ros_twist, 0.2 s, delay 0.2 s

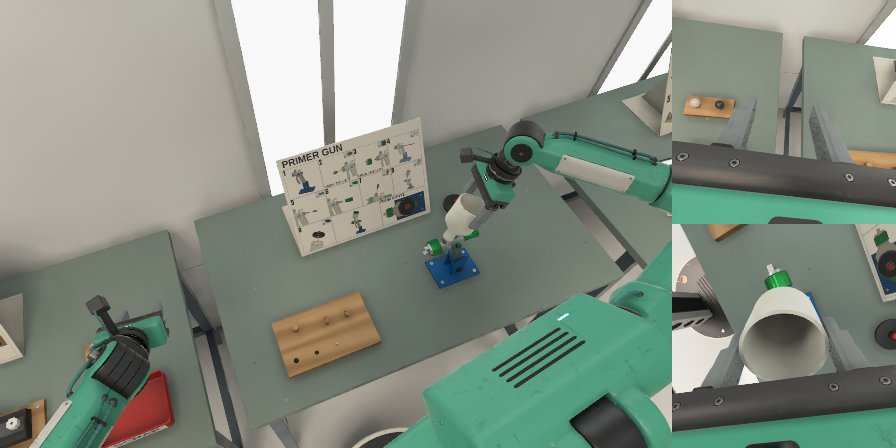R 461 -394 302, 7 33 -94, 89 -44 -9, 73. L 616 323 338, 74 -20 -64, -27 -96 0, 53. Base. Camera 114 189 1180, 46 -29 -84, -55 -84 -1

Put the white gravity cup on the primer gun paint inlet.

right_twist: {linear: {x: 0.002, y: 0.000, z: 0.000}, angular: {x: 0.00, y: 0.02, z: 0.00}}
right_gripper: {position: 0.088}
left_twist: {linear: {x: 0.000, y: 0.000, z: 0.000}, angular: {x: 0.00, y: 0.00, z: 0.00}}
left_gripper: {position: 0.053}
cmd_vel: {linear: {x: 0.000, y: 0.000}, angular: {z: 0.00}}
